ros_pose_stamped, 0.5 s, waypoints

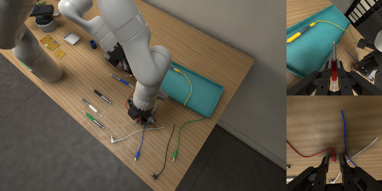R 448 -597 28, -17 -12 -98, 59 -81 0, 26. L 467 -426 96, 56 -43 -71, -13 -89 44, 11. Camera 456 -775 654, 3 40 -92, 99 -12 -2
right_pose: {position: {x: 0.4476, y: -0.5968, z: 0.0276}, orientation: {x: 0.946, y: 0.307, z: -0.099, w: 0.031}}
right_gripper: {position: 0.0259}
left_pose: {position: {x: 0.4666, y: -0.4258, z: 0.0964}, orientation: {x: 0.924, y: 0.008, z: 0.302, w: 0.235}}
left_gripper: {position: 0.0107}

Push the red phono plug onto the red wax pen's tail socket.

right_pose: {position: {x: 0.4482, y: -0.5958, z: 0.0281}, orientation: {x: 0.946, y: 0.308, z: -0.099, w: 0.031}}
right_gripper: {position: 0.0025}
left_pose: {position: {x: 0.4666, y: -0.4258, z: 0.0964}, orientation: {x: 0.924, y: 0.007, z: 0.302, w: 0.235}}
left_gripper: {position: 0.0000}
